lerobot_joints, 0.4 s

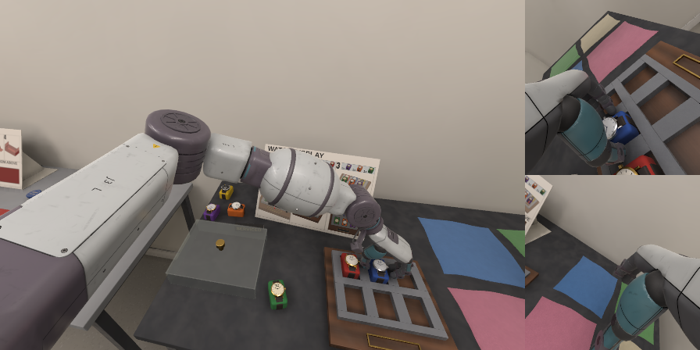R joints 13 146 -40 110 25 19 106, 538 -634 1179, 0 0 -100, 100 0 0, 119, tips 21 -13 152, 30 130 154, 6 130 155. L joints 110 8 -113 91 97 -30 -20, 602 -267 899, 9 -1 -100, 10 100 0, 53, tips 21 -22 153, 30 -97 154, 6 -94 155. Torso joints 500. Base. Head 10 35. Camera 189 16 1486, 81 14 -57, 17 -98 0
{"right_j1.pos": 13.2, "right_j2.pos": 146.4, "right_j3.pos": -39.5, "right_j4.pos": 110.2, "right_j5.pos": 25.3, "right_j6.pos": 18.7, "right_j7.pos": 106.3, "right_grip.pos": 100, "right_thumb_x.pos": 21.3, "right_thumb_y.pos": -13.5, "right_thumb_z.pos": 151.9, "right_index_x.pos": 30.0, "right_index_y.pos": 129.6, "right_index_z.pos": 153.6, "right_middle_x.pos": 5.7, "right_middle_y.pos": 130.2, "right_middle_z.pos": 154.5, "left_j1.pos": 109.9, "left_j2.pos": 8.4, "left_j3.pos": -112.6, "left_j4.pos": 91.0, "left_j5.pos": 96.8, "left_j6.pos": -30.2, "left_j7.pos": -19.7, "left_grip.pos": 45, "left_thumb_x.pos": 21.3, "left_thumb_y.pos": -21.6, "left_thumb_z.pos": 153.1, "left_index_x.pos": 30.1, "left_index_y.pos": -96.8, "left_index_z.pos": 154.3, "left_middle_x.pos": 5.6, "left_middle_y.pos": -94.1, "left_middle_z.pos": 154.5, "t1.pos": 500.2, "forward.pos": 0.0, "left.pos": 0.0, "turn_left.pos": 0.0, "pan.pos": 10.0, "tilt.pos": 34.9}

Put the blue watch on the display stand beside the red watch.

{"right_j1.pos": 13.2, "right_j2.pos": 146.4, "right_j3.pos": -39.6, "right_j4.pos": 110.2, "right_j5.pos": 25.3, "right_j6.pos": 18.7, "right_j7.pos": 106.3, "right_grip.pos": 100, "right_thumb_x.pos": 21.3, "right_thumb_y.pos": -13.4, "right_thumb_z.pos": 152.0, "right_index_x.pos": 30.0, "right_index_y.pos": 129.5, "right_index_z.pos": 153.6, "right_middle_x.pos": 5.7, "right_middle_y.pos": 130.2, "right_middle_z.pos": 154.5, "left_j1.pos": 110.5, "left_j2.pos": 8.2, "left_j3.pos": -113.0, "left_j4.pos": 91.2, "left_j5.pos": 96.9, "left_j6.pos": -30.1, "left_j7.pos": -19.4, "left_grip.pos": 44, "left_thumb_x.pos": 21.5, "left_thumb_y.pos": -21.4, "left_thumb_z.pos": 153.7, "left_index_x.pos": 30.0, "left_index_y.pos": -94.0, "left_index_z.pos": 154.6, "left_middle_x.pos": 5.6, "left_middle_y.pos": -94.2, "left_middle_z.pos": 155.0, "t1.pos": 500.0, "forward.pos": 0.0, "left.pos": 0.1, "turn_left.pos": 0.0, "pan.pos": 10.0, "tilt.pos": 34.9}
